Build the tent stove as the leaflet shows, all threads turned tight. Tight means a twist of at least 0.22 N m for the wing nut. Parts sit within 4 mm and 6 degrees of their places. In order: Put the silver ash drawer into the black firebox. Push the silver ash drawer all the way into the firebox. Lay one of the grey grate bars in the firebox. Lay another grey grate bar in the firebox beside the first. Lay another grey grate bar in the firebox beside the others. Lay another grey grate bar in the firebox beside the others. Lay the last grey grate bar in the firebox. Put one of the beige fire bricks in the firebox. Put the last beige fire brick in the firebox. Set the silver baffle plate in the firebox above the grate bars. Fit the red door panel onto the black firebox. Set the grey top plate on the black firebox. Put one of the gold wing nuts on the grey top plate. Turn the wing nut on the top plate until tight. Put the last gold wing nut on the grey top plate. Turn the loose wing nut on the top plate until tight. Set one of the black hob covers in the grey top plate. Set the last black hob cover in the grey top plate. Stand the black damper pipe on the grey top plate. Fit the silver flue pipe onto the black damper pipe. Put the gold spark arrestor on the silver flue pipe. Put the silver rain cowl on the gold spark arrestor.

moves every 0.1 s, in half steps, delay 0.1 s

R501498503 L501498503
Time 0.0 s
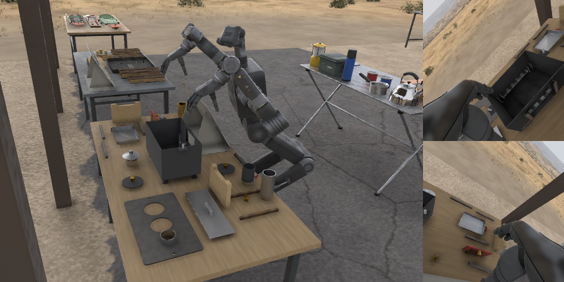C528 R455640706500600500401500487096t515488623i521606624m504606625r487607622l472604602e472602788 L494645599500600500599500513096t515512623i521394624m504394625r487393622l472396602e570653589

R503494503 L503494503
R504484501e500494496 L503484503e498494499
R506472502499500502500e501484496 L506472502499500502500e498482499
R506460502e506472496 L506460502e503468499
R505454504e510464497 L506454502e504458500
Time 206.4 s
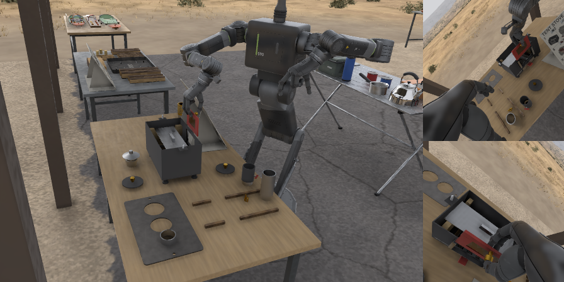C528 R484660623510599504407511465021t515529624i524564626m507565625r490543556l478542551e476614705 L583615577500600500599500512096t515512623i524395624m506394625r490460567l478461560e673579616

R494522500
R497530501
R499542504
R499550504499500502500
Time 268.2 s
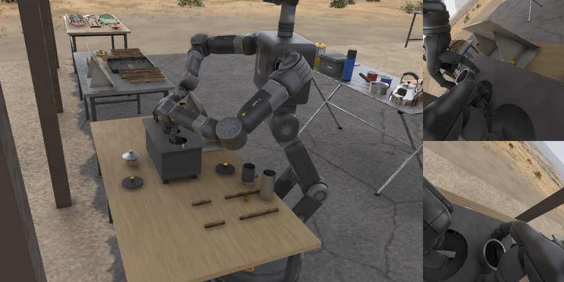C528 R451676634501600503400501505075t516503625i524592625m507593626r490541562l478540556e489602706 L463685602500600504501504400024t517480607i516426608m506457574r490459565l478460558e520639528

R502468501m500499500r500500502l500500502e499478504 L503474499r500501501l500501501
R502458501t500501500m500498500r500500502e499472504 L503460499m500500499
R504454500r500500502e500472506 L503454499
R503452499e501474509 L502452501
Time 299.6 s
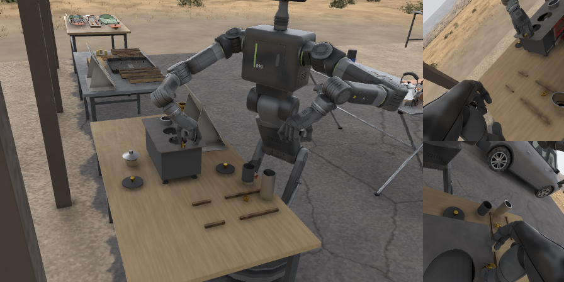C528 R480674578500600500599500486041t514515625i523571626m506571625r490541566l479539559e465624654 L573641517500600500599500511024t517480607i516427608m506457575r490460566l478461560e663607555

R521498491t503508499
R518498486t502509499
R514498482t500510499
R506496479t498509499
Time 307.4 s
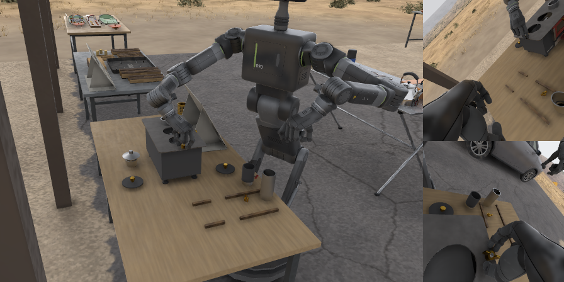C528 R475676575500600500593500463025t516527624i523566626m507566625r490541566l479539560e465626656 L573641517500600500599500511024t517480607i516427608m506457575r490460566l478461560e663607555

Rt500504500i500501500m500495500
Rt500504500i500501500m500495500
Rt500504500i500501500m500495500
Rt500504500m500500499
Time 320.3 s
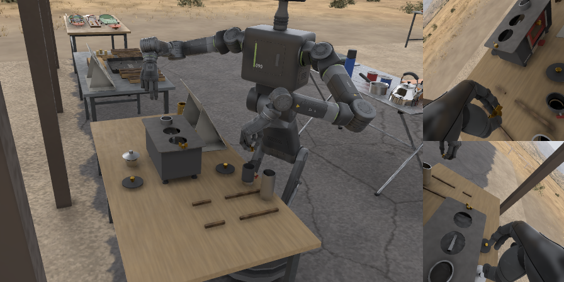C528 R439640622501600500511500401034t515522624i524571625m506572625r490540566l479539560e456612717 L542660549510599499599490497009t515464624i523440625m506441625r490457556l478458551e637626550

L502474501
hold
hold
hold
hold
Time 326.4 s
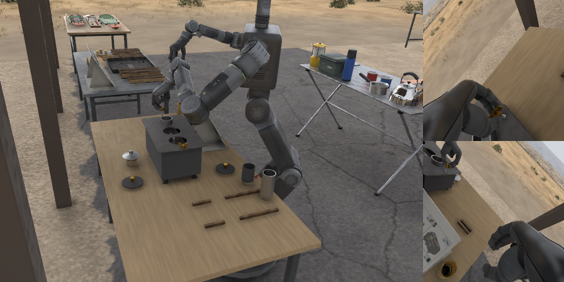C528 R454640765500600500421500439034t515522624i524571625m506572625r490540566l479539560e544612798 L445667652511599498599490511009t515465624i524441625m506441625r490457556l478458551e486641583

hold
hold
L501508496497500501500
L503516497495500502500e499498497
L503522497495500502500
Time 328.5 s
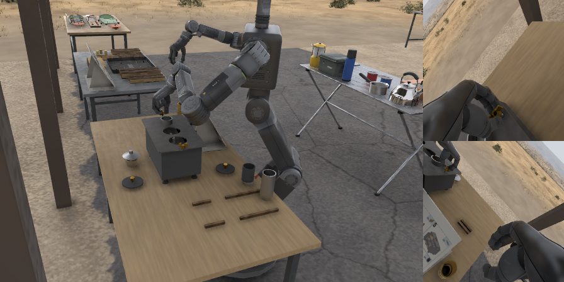C528 R454640764500600500421500439034t515522624i524571625m506572625r490540566l479539560e544612798 L445672651509599494599492512009t515465624i524441625m506442624r490457556l478458551e487642583

hold
L503500503
L501502503
L497502501
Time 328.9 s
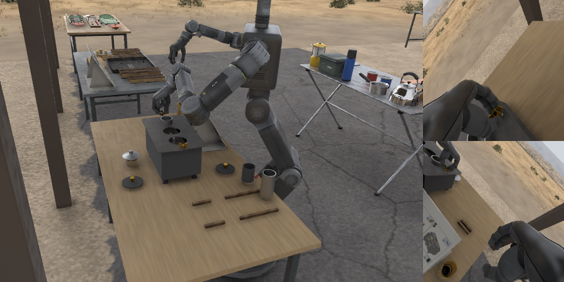C528 R454640764500600500421500439034t515522624i524571625m506572625r490540566l479539560e544612798 L445672651509599493599492513009t514465624i524441625m506441625r490457556l478458551e487642584

L498500499
L500500496
L500500494
L503500493
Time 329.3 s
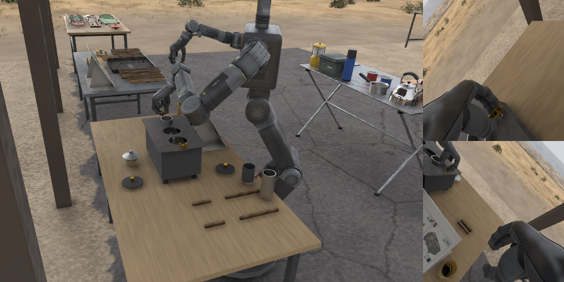C528 R454640764500600500421500439034t515522624i524571625m506572625r490540566l479539560e544612798 L444673651509599493599492512009t514465624i524441625m506441625r490457556l478458551e487642584

L506498496
L505498498
L502498501
L501498503
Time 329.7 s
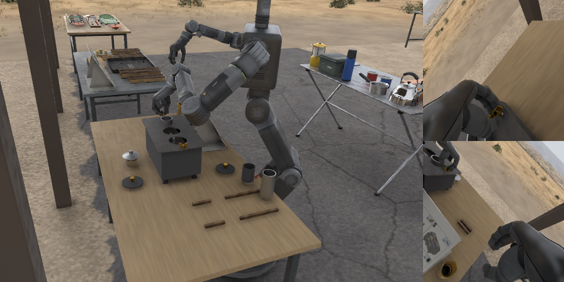C528 R454640764500600500421500439034t515522624i524571625m506572625r490540566l479539560e544612798 L445673651509599494599492512009t514465624i524441625m506441625r490457556l478458551e487642583

hold
hold
L503502499
L503506499
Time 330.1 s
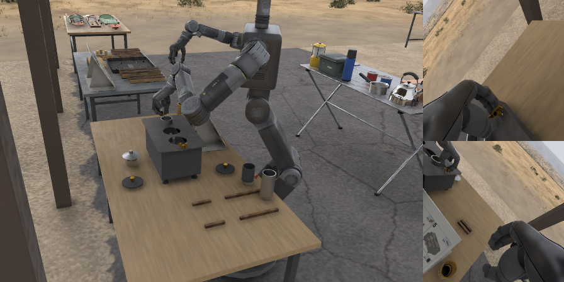C528 R454640764500600500421500439034t515522624i524571625m506572625r490540566l479539560e544612798 L445673651509599493599492513009t514465624i524441625m506441625r490457556l478458551e487642583

L503510499
L503510499
hold
Lt502485495i498508497m500510496
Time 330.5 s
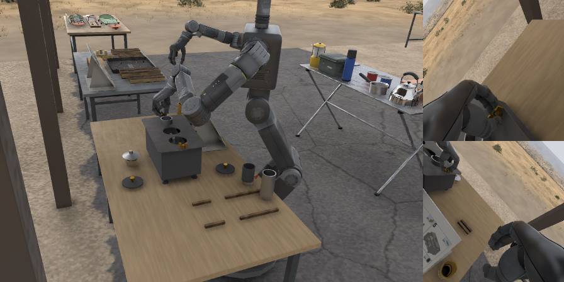C528 R454640764500600500421500439034t515522624i524571625m506572625r490540566l479539560e544612798 L445675651509599493599492512009t514465624i524441625m506441625r490457556l478458551e487642583

L502500501
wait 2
Lt501492498i500504499m500505498
Lt501500500i501500500m500501500
Lt500501500i500499500m500499500
Lt500501500i499498500m500498500
Lt500502500i499498500m500498500
Lt500502500i500497500m500497500
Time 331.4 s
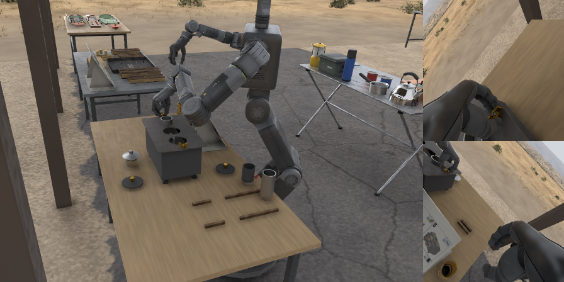C528 R454640764500600500421500439034t515522624i524571625m506572625r490540566l479539560e544612798 L445675651509599493599492512013t514467625i523439625m506439625r490457556l478458551e487643583

Lt501509499i500491500m500491499r500500503l501502502
Lt501509500i501490501m500488500r500501504l501502503
Li500494501m500492500r500502507l501502506
Li500498500m500498500
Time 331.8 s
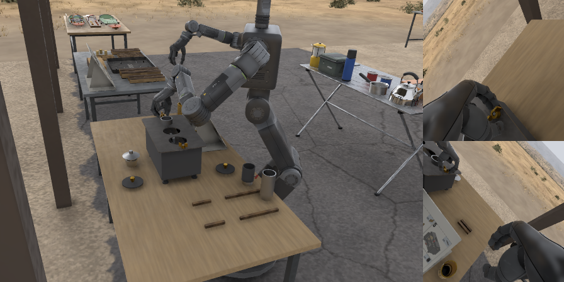C528 R454640765500600500421500439034t515522624i524571625m506572625r490540566l479539560e544612798 L445675652509599494599492512032t514476624i523430625m506428625r490458559l479460554e488643583

Lr500500503l500500503
Lr500500502l500500502
L500496494504500506500r500500502
L501492492511500515500i500499500l501500502
L498490484514502518500r500500501
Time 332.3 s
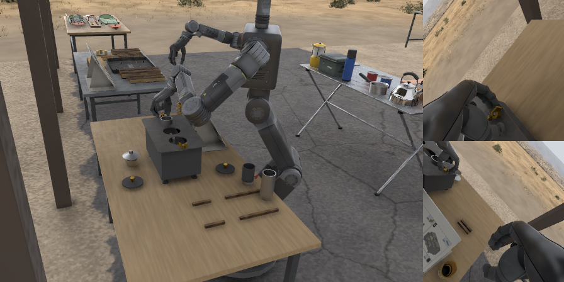C528 R454640764500600500421500439034t515522624i524571625m506572625r490540566l479539560e544612798 L445675651508599494599493512034t514478625i523429625m506428625r490459565l478461559e488643583

L492492477
L482496474
L478498481
L477498487
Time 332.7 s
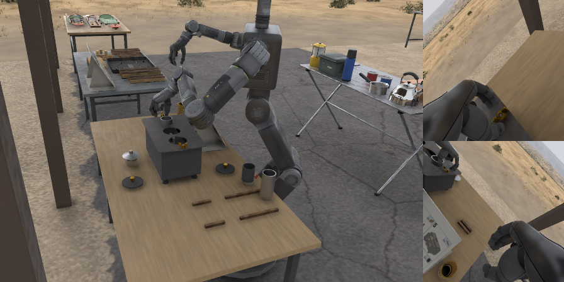C528 R454640764500600500421500439034t515522624i524571625m506572625r490540566l479539560e544612798 L443674648500600500599500511034t514478625i523429625m506428625r490459566l479461560e491642576

L478498491
L477498493
L477498498
L479500505t501494499
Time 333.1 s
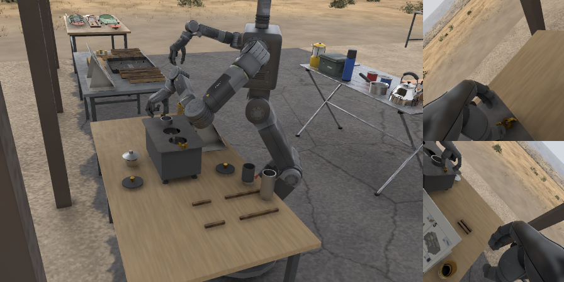C528 R454640765500600500421500439034t515522624i524571625m506572625r490540566l479539560e544612798 L439674647500600500599500511039t514482625i523429625m506428625r490459566l479461560e491641576

L481498510t502492499
L485498516t503491499
L490498520
L498498523t505493499e488498521
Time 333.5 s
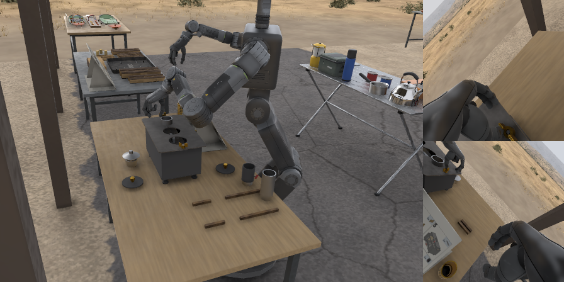C528 R454640764500600500421500439034t515522624i524571625m506572625r490540566l479539560e544612798 L435674648500600500599500511036t512480624i523429625m506428625r490459566l479461560e489641578

L505498526t507495499
L513498522
L519500518t507500500
L523500513t505503501
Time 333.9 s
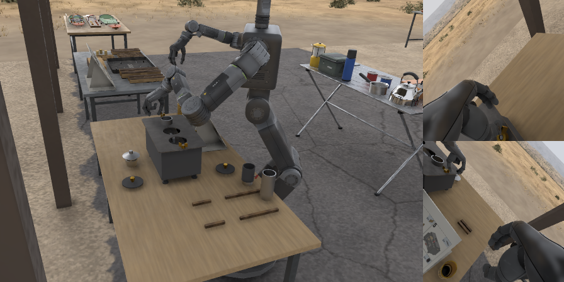C528 R454640764500600500421500439034t515522624i524571625m506572625r490540566l479539560e544612798 L435674652500600500599500511028t514471623i523429625m506428625r490459566l479461560e487641581

L525500508t504506501
L526500499t503507502
L527500491t501509502
L525502486t499509502
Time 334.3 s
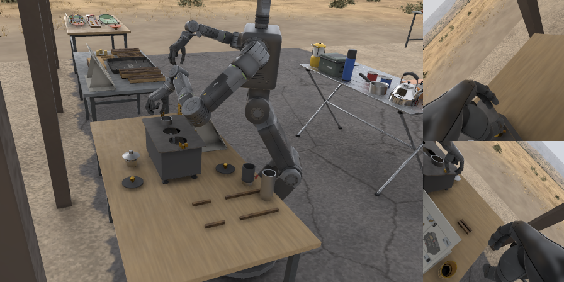C528 R454640765500600500421500439034t515522624i524571625m506572625r490540566l479539560e544612798 L438674653500600500599500511028t519471623i523429625m506428625r490459566l479461560e488642582

L518502481t497509501
L511500476t496508501
L504500474t495506500
L499500476t494504500
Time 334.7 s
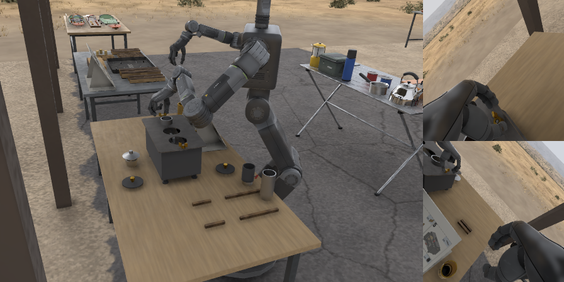C528 R454640765500600500421500439034t515522624i524571625m506572625r490540566l479539560e544612798 L441674651500600500599500511036t520479625i523429625m506428625r490459566l479461560e490643579

L492500477t494502500
L486498482t494499500
L482498485t494497500
L479498492t495495499
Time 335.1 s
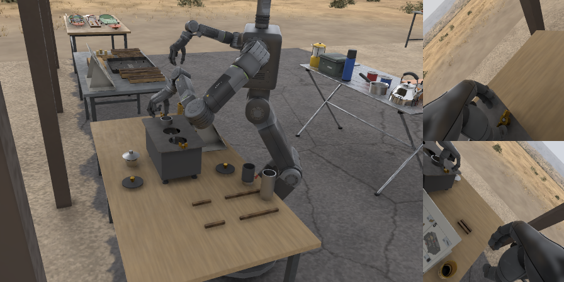C528 R454640764500600500421500439034t515522624i524571625m506572625r490540566l479539560e544612798 L440674647500600500599500511041t517484625i523429625m506428625r490459566l479461560e491642576

L477498498t496494499
L479498505t497492499
L481498510t499491499
L485498516t501491499
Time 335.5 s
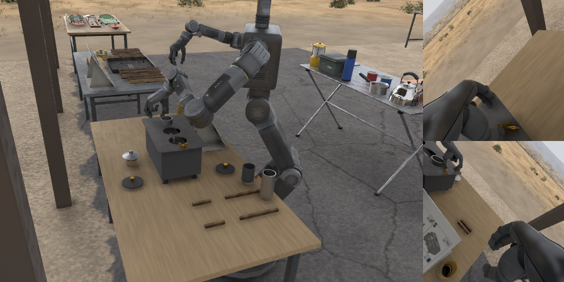C528 R454640764500600500421500439034t515522624i524571625m506572625r490540566l479539560e544612798 L437674647500600500599500511041t511484625i523429625m506428625r490459566l479461560e490641577

L490496520t503491499
L496496522t505492499e488498519
L504496523t507493499e491500518
L511498521t508496500e493502517
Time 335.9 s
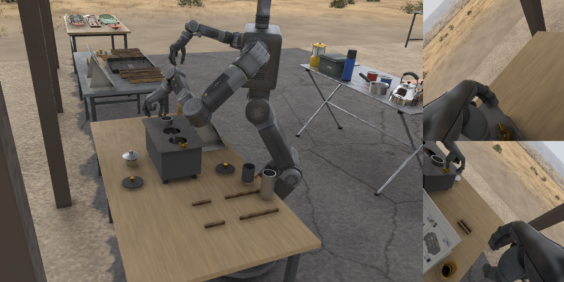C528 R454640764500600500421500439034t515522624i524571625m506572625r490540566l479539560e544612798 L435674649500600500599500511033t509476624i523429625m506428625r490459566l479461560e488641580

L517498517t508498501
L520498514t508502501
L524500509t507505501
L527500502t505508501
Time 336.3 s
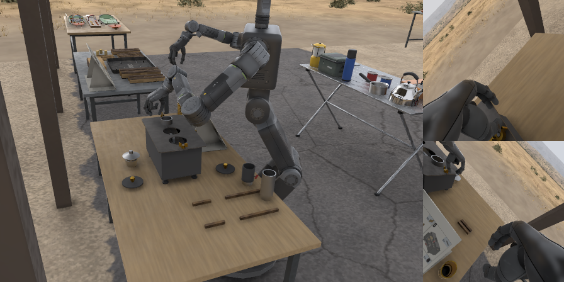C528 R454640764500600500421500439034t515522624i524571625m506572625r490540566l479539560e544612798 L436674653500600500599500511026t514469623i523429625m506428625r490459566l479461560e487642582

L526502493t503509502
L522502487t501510502
L518502481t498510502
L513500477t496509501
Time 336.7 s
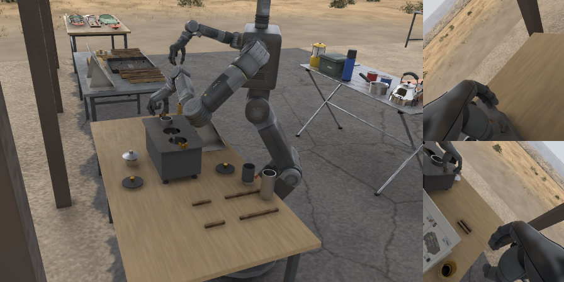C528 R454640765500600500421500439034t515522624i524571625m506572625r490540566l479539560e544612798 L440674652500600500599500511031t521474624i523429625m506428625r490459566l479461560e489643581

L506500474t495507500
L499500476t494505500
L492498477t493502500
L486498482t493500500
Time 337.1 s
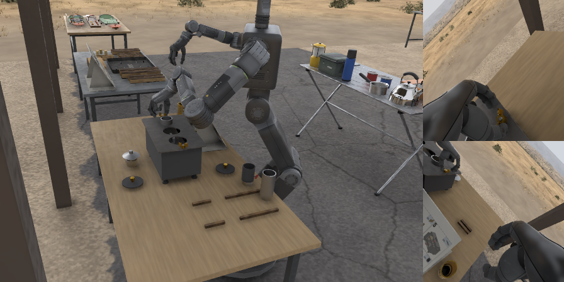C528 R454640764500600500421500439034t515522624i524571625m506572625r490540566l479539560e544612798 L441674649500600500599500511039t520482625i523429625m506428625r490459566l479461560e491642577

L482498486t493498499
L479498492t494496499
L478498496t495494499
L480498503t497492499
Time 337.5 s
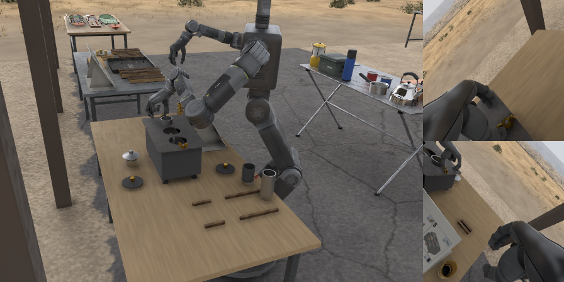C528 R454640764500600500421500439034t515522624i524571625m506572625r490540566l479539560e544612798 L439674646500600500599500511042t514485625i523429625m506428625r490459566l479461560e491642576

L481498510t499491499
L485498516t501490499
L490498520t503490499
L496498522t505491499
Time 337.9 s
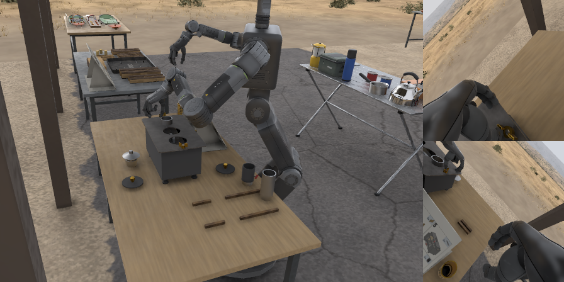C528 R454640764500600500421500439034t515522624i524571625m506572625r490540566l479539560e544612798 L435675648500600500599500511038t509481624i523429625m506428625r490459566l479461560e489641578

L502496522t506493499
L511496521t508496500e492500516
L516498519t508498501
L522500515t508501501
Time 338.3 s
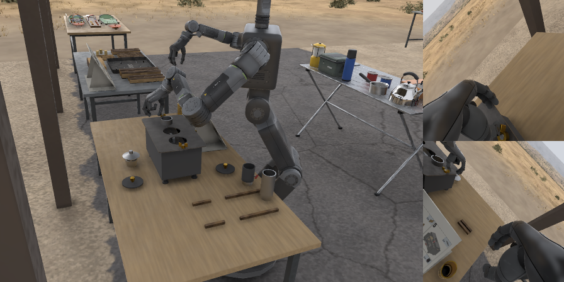C528 R454640764500600500421500439034t515522624i524571625m506572625r490540566l479539560e544612798 L435674651500600500599500511029t510472623i523429625m506428625r490459566l479461560e488642581

L524500509t507505501
L527500502t506508502
L526500495t504510502
L524500488t501510502
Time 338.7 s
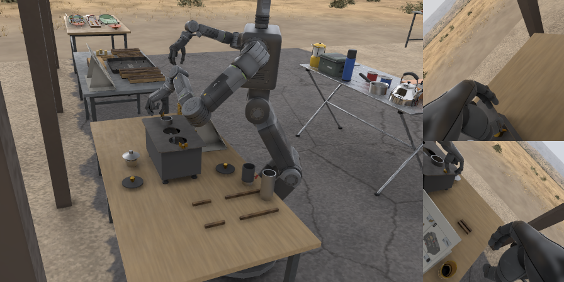C528 R454640764500600500421500439034t515522624i524571625m506572625r490540566l479539560e544612798 L438674653500600500599500511027t518470623i523429625m506428625r490459566l479461560e488642582

L518500481t499510501
L511500476t496509501
L504500474t495507500
L502500479t494505500
